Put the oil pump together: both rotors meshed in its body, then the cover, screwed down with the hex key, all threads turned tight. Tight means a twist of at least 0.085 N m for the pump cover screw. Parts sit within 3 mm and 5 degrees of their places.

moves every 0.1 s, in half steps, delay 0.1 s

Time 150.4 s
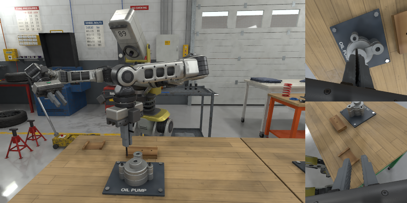C515 R402552427568564464453500412020e356531517 L481569370500600500551500586005e542512409

L512500500500410500500e509488505
L512500500500410500500e508492503
L512500500500410500500e508494503
L512500500500410500500e511494506
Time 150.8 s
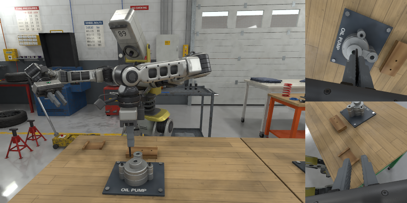C515 R402552427568564464453500412020e356531517 L484570370500600500484500599005e544510410

L514500500500408500500e511492506
L514500498500408500500
L512500498500410500500
L512500500500410500500
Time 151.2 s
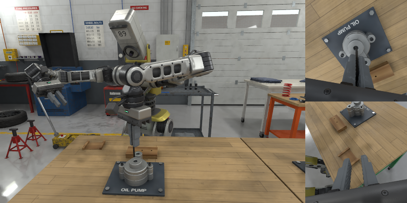C515 R402552427568564464453500412020e356532517 L487570370500600500425500566005e546509411

L512500500500410500500
L512500500500410500500
L514500500500408500500e505488505
L514500500500408500500e507486507
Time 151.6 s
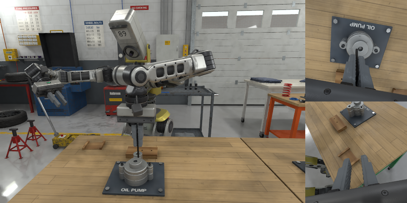C515 R402552427568564464453500412020e356532517 L490570370500600500400500503005e548508412

L512500500500410500500e507492505
L512500500502410500500e507494505
L512500500500410500500e507492505
L512502500500410500500e512502504
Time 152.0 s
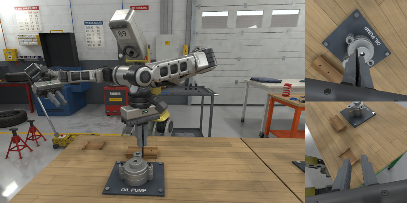C515 R402552427568564464453500412020e356532517 L492570370500600500416500446005e550506413

L512502500500412500500e510510499
L514504500500412500500
L512504500500416500500
L510506499500424500500
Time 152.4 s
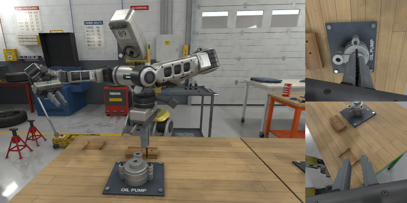C515 R402552427568564464453500412020e356532517 L495570370500600500477500403005e552507414

L508512499500440500500
L506516499500458500500
L502514500500478500500
L500510500500492500500
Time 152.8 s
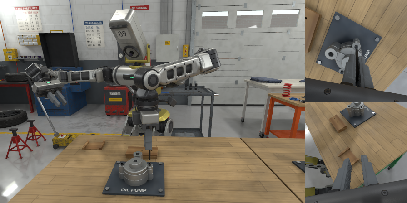C515 R402552427568564464453500412020e356532517 L497573370500600500523500403005e553507414

L500506500
hold
hold
hold
L500506500
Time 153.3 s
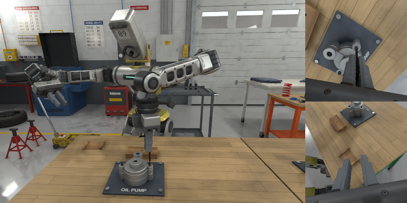C515 R402552427568564464453500412020e356532517 L497574370500600500527500404005e553507414

L500510500
L500510500
L500508500
L500506500
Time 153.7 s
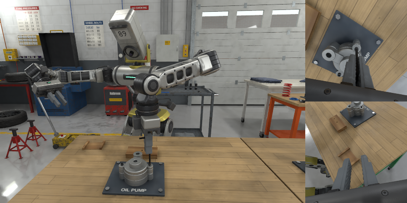C515 R402552427568564464453500412020e356532517 L497576370500600500526500404005e553508414

L500506500
L500508500502500500500
hold
hold
L500504500
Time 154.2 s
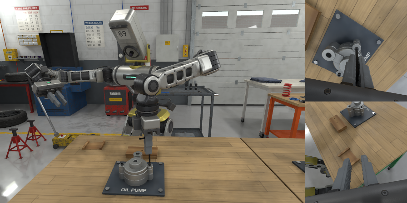C515 R402552427568564464453500412020e356532517 L497576370500600500526500404005e553508413

L500500500
hold
L500502500
L500502500500508500500
L500502502500516500500
L500502502500526500500
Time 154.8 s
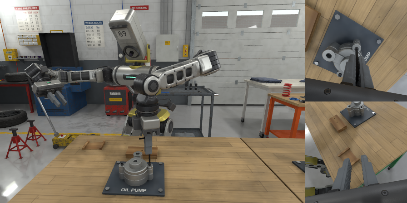C515 R402552427568564464453500412020e356532517 L497576370500600500522500403005e553508413

L500502502500534500500
L500502502500536500500
L500502502500536500500e500498500
L500502502500538500500
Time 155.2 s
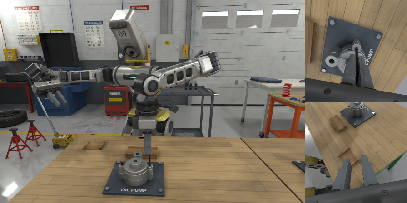C515 R402552427568564464453500412020e356532517 L497576370500600500497500400005e553509413

L500500502500538500500
L500500502502536500500
L500500502502536500500
L500500502500536500500
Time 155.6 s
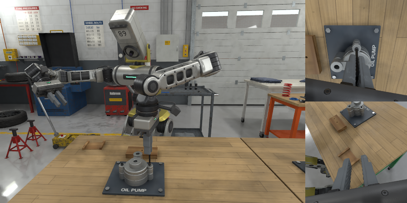C515 R402552427568564464453500412020e356531517 L497576370500600500469500405005e554509413

L500500502500534500500
L500502500
L500504500
L500504500500498500500
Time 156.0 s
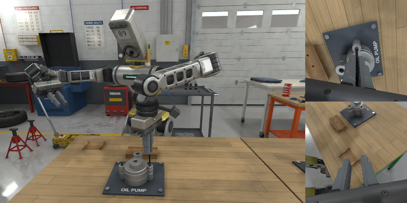C515 R402552427568564464453500412020e356531517 L497576370500600500452500412005e554510413

hold
hold
L500502500500522500500
L502502502500548500500
L502502502500576502500
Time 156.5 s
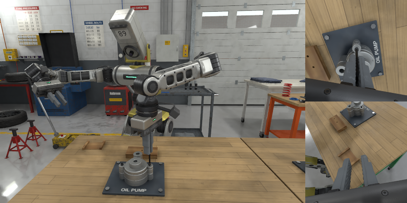C515 R402552427568564464453500412020e356531517 L497577370500600500447500415005e554510413

L504502503502598502500e504504501
L504502503500608500500
L504502501500610500500
L504502501500608500500
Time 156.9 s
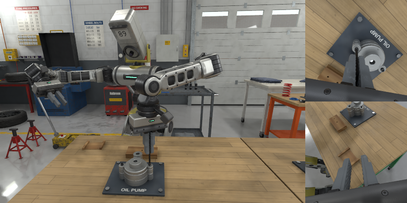C515 R402552427568564464453500412020e356532517 L498577371500600500405500468005e555511413

L502502500500608500500
L502502498500610500500e502504500
L502502498502610500500
L502502498500610500500
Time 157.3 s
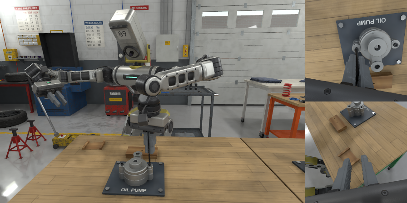C515 R402552427568564464453500412020e356532517 L499577371500600500412500548005e556513413

L500502498500610502500
L500502498502608502500e500506498
L501502496502608500500
L498502498500610500500
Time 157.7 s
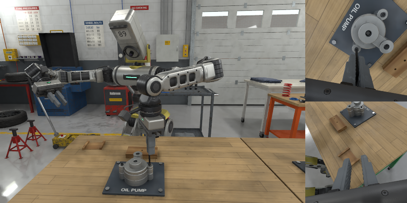C515 R402552427568564464453500412020e356532517 L499577370500600500476500597005e557515413

L498502498500610500500e500502500
L496502497500610500500
L496502497502610500500
L496502499502610500500
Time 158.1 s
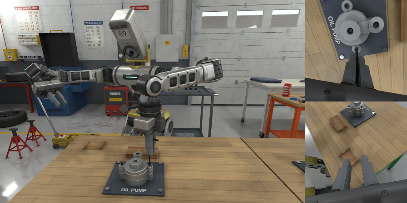C515 R402552427568564464453500412020e356531517 L499577369500600499556500583005e556515413

L496502499500608500500
L496502501500608500500e498500500
L496502501502610500500
L496500501502610500500
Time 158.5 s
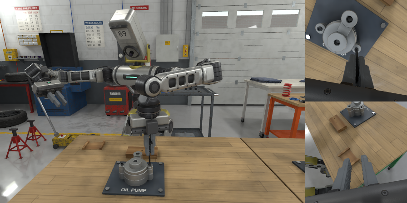C515 R402552427568564464453500412020e356532517 L498577369500600499597500525005e556517412

L495500503502606500500
L497500504502586500500
L498500502500562500500
L500500502500534500500
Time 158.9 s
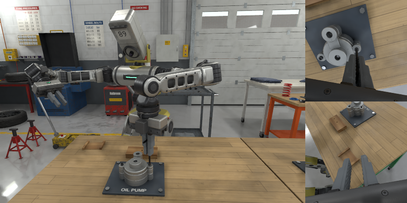C515 R402552427568564464453500412020e356532517 L497577369500600500582500443005e555518412

hold
hold
L500494502e496488499
L500488500502496500500e500490502
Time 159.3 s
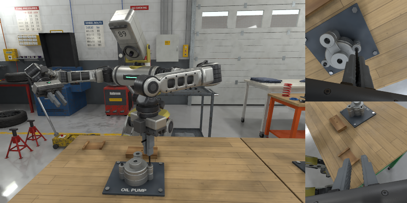C515 R402552427568564464453500412020e356532517 L497577369500600500572500431005e555518412

L500490500502476500500e498496500
L502498500500452500500e500498500
L502500498500426500500
L504498499500404500500
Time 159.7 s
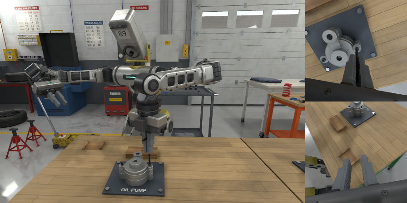C515 R402552427568564464453500412020e356531517 L497575369500600500584500446005e555517412

L504500499500394500500
L504500499500392500500e502492502
L504500501500392500500
L502498502500394500500
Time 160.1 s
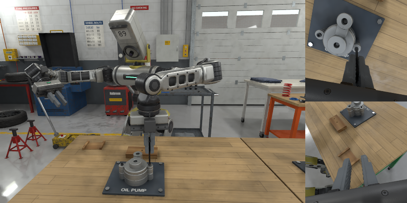C515 R402552427568564464453500412020e356532517 L498575369500600500598500519005e556516412

L504500503500394500500
L504500503500392500500e502492502
L502500502500392500500
L499500504500392500500
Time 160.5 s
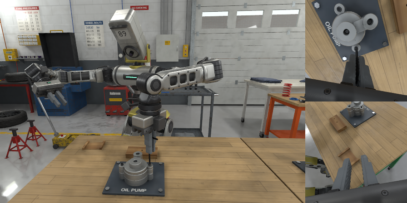C515 R402552427568564464453500412020e356532517 L499575369500600500562500579005e556515413

L499500504500392500500
L500500502500392500500e500490502
L499500504500392500500
L497498504500392500500
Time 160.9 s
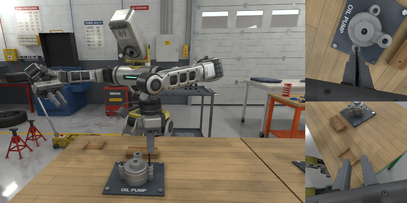C515 R402552427568564464453500412020e356532517 L499575370500600500474500597005e557514413

L500500502500392500500
L498500502500394500500
L496500501500394500500e494486501
L496500501500392500500
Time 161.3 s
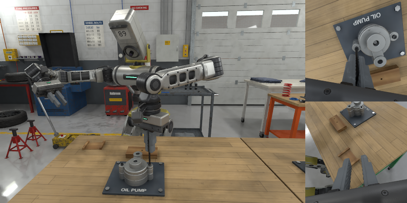C515 R402552427568564464453500412020e356532517 L499575371500600500412500548005e557513414

L496500501500392500500
L496500499502392500500
L496498499502392500500
L498500498500392500500
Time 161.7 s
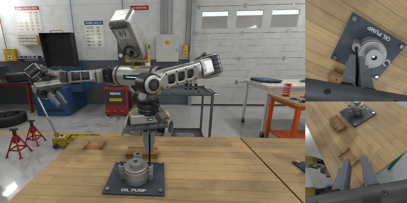C515 R402552427568564464453500412020e356532517 L498575371500600500405500468005e555511414

L498500498500392500500e494486501
L498500498500396500500
L498500498500416500500
L498500498500440500500
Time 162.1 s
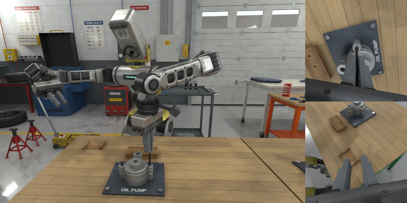C515 R402552427568564464453500412020e356531517 L497575370499600500458500409005e554509414

L500500498500466498500
L500500500
hold
hold
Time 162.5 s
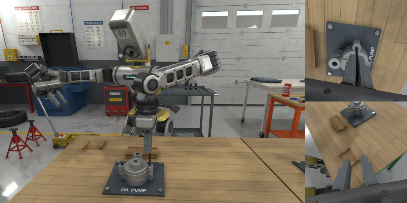C515 R402552427568564464453500412020e356531517 L497575370500600500486500401005e553508413

L500504500
L500506500
L500508500
L500508500
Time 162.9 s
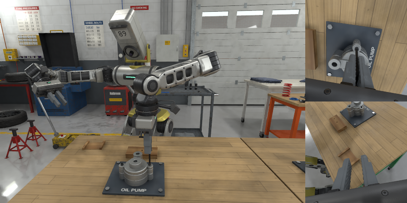C515 R402552427568564464453500412020e356531517 L497576370500600500485500401005e553508413

L500504500500504500500
L500500500500512502500
L502500502500530502500
L502500502500550500500
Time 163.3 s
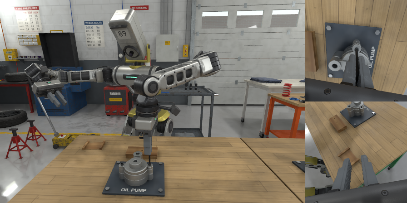C515 R402552427568564464453500412020e356531517 L497577370500600500478500402005e554509413

L502500502500574498500
L502500502500596500500
L504500503500604500500e504504501
L504500503500606500500
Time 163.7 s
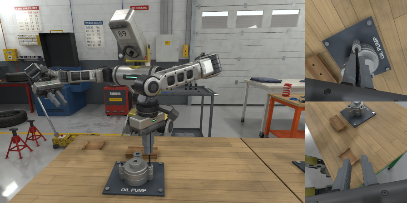C515 R402552427568564464453500412020e356531517 L497577371499600500426500433005e555511413

L504502501500608500500
L504502501500608500500
L502502500500606500500e504504501
L502502500500606500500
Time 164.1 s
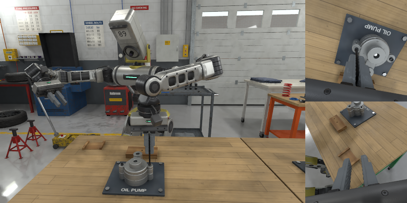C515 R402552427568564464453500412020e356532517 L498577371500600500400500497005e556513413

L502502498500608500500
L502502498500608502500
L502502498500606502500e504504501
L500502498500606500500
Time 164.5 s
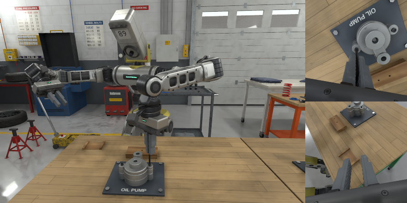C515 R402552427568564464453500412020e356531517 L499577371500600500437500578005e557514413

L501502496500608500500
L499502496500608500500
L498502498500606502500
L498502498500606500500e498500500
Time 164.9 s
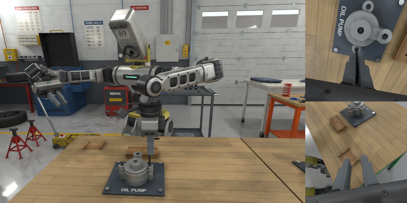C515 R402552427568564464453500412020e356531517 L499577370500600500513500599005e557515413

L496502497502608500500
L496502497502608500500
L496502499500608500500
L496502499500606500500
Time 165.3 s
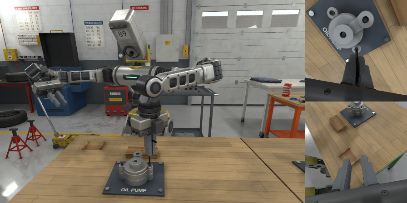C515 R402552427568564464453500412020e356532517 L499577369500600500581500559005e556516413

L496502501502606500500e494500497
L496502501502608500500
L496502501502608500500
L495502503502604500500
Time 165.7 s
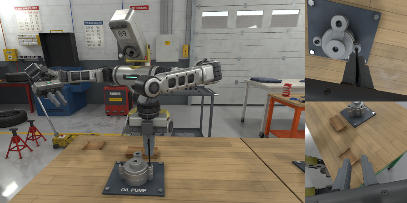C515 R402552427568564464453500412020e356531517 L498577369500600500598500481005e555517412

L497502504500584500500
L500502502500560502500
L500502502502532500500
hold
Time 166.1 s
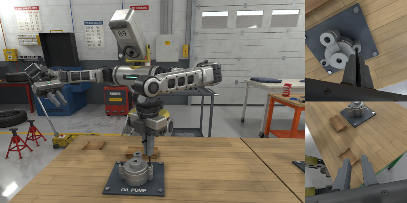C515 R402552427568564464453500412020e356532517 L497577369499600500573500432005e556518412

hold
hold
L500494502
L500490500500496500500
L502490500500478500500
